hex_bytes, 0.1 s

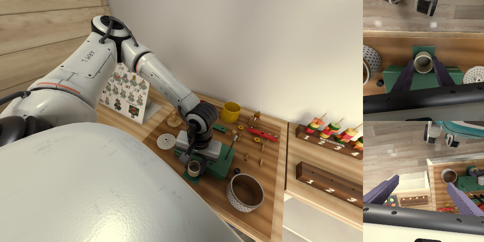R 312 97 -45, 0 100 0, -69 0 72, 128. L 49 479 232, -1 100 0, -93 0 36, 47. Base. Head 46 45. Camera 549, 0 71 71, 100 0 0

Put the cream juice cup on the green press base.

800800800800800800000801805827800800800ADC800800800800800
